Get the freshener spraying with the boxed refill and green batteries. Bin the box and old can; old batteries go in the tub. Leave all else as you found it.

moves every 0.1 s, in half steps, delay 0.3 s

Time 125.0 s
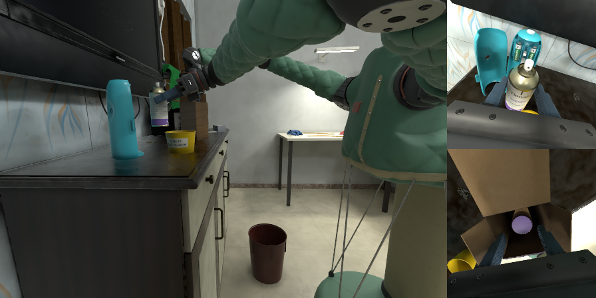C510 R463484504500600500547500588061e570416574 L450490406409541495494500600051e538468288

R467458407495474522500e459498450
R462466395494470524500e456502446
R464470396494470524500e455506445
R463474397495470525500e455506445
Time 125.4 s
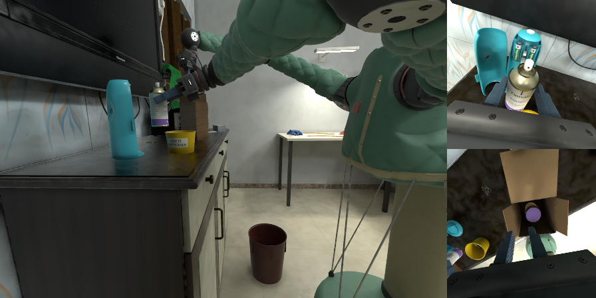C510 R460468497494600498541504591028e569410568 L450490406409541495494500600051e538468288

R463478397496470528500e453510445
R464482396498472529500e452512442
R462488395501472528500e452514437
R460492394501472528500e451516435
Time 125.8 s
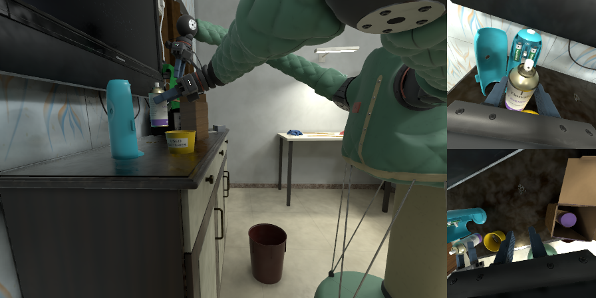C510 R450461471476597490515513598028e562408558 L450490405409541495494500600051e538468288

R461496392502470530500e452520433
R463500397502472530500e454522434
R463504397504474530500e454522429
R463508405505476528500e455524428
